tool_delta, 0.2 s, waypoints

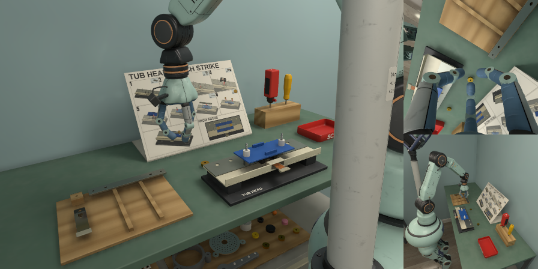R -65 275 659, 1 100 -1, -48 1 88, 26, tips 0 -22 145, 18 11 145, -18 10 145. Base. Camera 422, -2 39 92, 100 4 0

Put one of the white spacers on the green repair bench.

R447475497500500500507t500497501i503502502m496502502
